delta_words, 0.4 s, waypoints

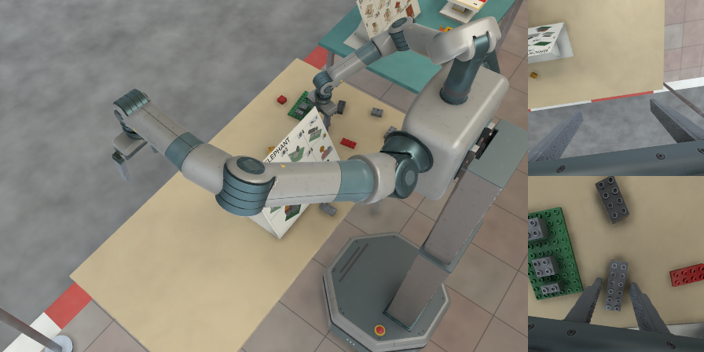R 171 1633 1306, 0 100 0, 62 0 -78, 54. L -376 1083 762, -16 98 13, -63 0 -78, 128. Base. Camera 1658, -4 84 54, 100 4 0

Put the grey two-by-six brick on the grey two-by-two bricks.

R left 1 down 6 tipaway 0 close 40 L right 0 tipaway 0 B500500500
